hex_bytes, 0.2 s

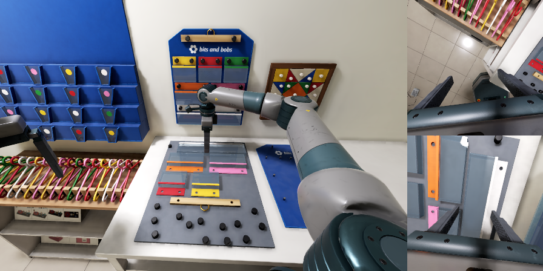R 17 486 665, 0 100 0, 3 0 100, 91. L -445 323 273, 0 100 0, 82 0 57, 128. Base. Head -35 33. Camera 1342, 0 55 84, 100 0 0

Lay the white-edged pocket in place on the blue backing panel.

80C801893800800800497800800800800800800000800800800800800
